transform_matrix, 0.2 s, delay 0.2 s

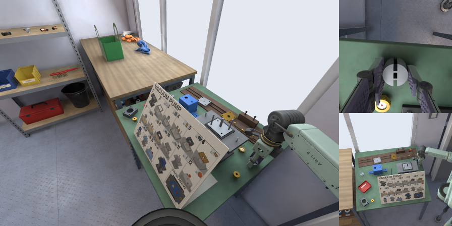R 549 -362 27, 0 0 -100, -59 81 0, 34. Base. Head 0 42. Camera 240 0 584, 74 0 -67, 0 -100 0
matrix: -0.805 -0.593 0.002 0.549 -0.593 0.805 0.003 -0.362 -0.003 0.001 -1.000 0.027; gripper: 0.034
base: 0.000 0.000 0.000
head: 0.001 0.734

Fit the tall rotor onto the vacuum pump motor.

matrix: -0.806 -0.592 0.002 0.551 -0.592 0.806 0.003 -0.367 -0.003 0.001 -1.000 0.049; gripper: 0.000
